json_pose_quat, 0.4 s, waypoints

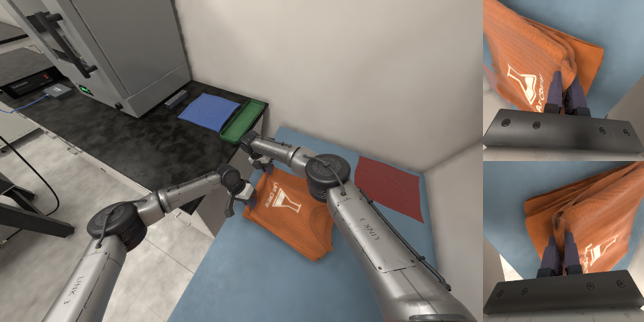R 607 -195 80, -36 -47 -81, -48 -65 59, 8. L 463 -87 80, -36 -47 -81, 48 64 -59, 8. Base. Head -9 54. Camera 232 -11 711, 58 -9 -81, -15 -99 0
{"right": {"position": [0.607, -0.195, 0.080], "rotation": [0.295, 0.902, -0.300, -0.099], "gripper": 0.008}, "left": {"position": [0.463, -0.087, 0.080], "rotation": [0.099, -0.300, -0.901, 0.296], "gripper": 0.008}, "base": [0.000, 0.000, 0.000], "head": [-0.150, 0.950]}

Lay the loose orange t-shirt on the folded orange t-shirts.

{"right": {"position": [0.610, -0.191, 0.077], "rotation": [0.297, 0.901, -0.299, -0.099], "gripper": 0.004}, "left": {"position": [0.466, -0.084, 0.077], "rotation": [0.100, -0.300, -0.901, 0.297], "gripper": 0.005}}
